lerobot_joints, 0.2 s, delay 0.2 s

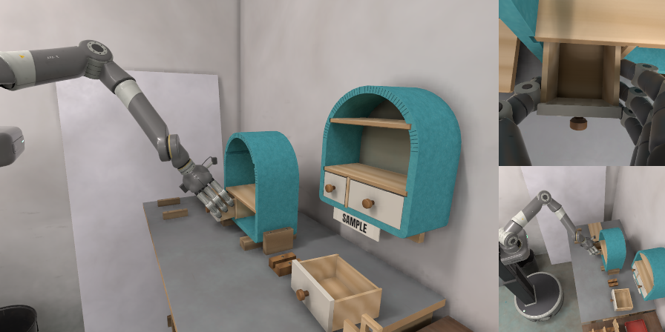R joints -36 70 -44 106 132 36 -21, 725 -31 98, 60 -8 -80, -13 -99 1, 82, tips 0 -55 176, 30 50 178, 0 50 178, -30 50 178. Torso joints 975. Base. Camera 287 -927 466, 53 82 -22, 84 -54 1
{"j1.pos": -35.5, "j2.pos": 70.1, "j3.pos": -43.9, "j4.pos": 106.1, "j5.pos": 131.6, "j6.pos": 35.5, "j7.pos": -21.0, "grip.pos": 54, "thumb_x.pos": 0.0, "thumb_y.pos": -55.5, "thumb_z.pos": 175.6, "index_x.pos": 30.3, "index_y.pos": 50.1, "index_z.pos": 178.0, "middle_x.pos": 0.0, "middle_y.pos": 50.0, "middle_z.pos": 177.9, "ring_x.pos": -30.3, "ring_y.pos": 50.4, "ring_z.pos": 177.7, "t1.pos": 975.4, "forward.pos": 0.0, "left.pos": 0.0, "turn_left.pos": 0.0}

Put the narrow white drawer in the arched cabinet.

{"j1.pos": -35.6, "j2.pos": 70.1, "j3.pos": -44.0, "j4.pos": 106.2, "j5.pos": 131.7, "j6.pos": 35.7, "j7.pos": -21.2, "grip.pos": 60, "thumb_x.pos": 0.0, "thumb_y.pos": -60.5, "thumb_z.pos": 175.6, "index_x.pos": 30.3, "index_y.pos": 55.0, "index_z.pos": 178.1, "middle_x.pos": 0.0, "middle_y.pos": 54.9, "middle_z.pos": 178.0, "ring_x.pos": -30.3, "ring_y.pos": 55.2, "ring_z.pos": 177.7, "t1.pos": 975.5, "forward.pos": 0.2, "left.pos": 0.0, "turn_left.pos": 0.0}
